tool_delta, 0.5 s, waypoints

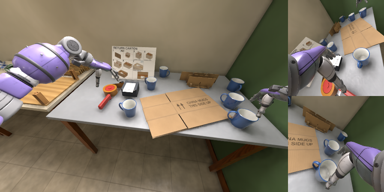R 561 360 328, 0 100 -1, 47 0 88, 72, tips 15 -12 123, 15 106 124, 6 43 75, -10 40 66. L -209 305 471, 0 100 0, -84 0 -54, 96, tips 15 12 123, 21 -106 124, 4 -106 125, -13 -107 122. Base. Head 7 41. Camera 1290, 0 66 75, 100 0 0

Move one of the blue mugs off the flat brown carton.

R500500555500500501499t500500500i500500500m500500501r500500500 L500500500 B500500500
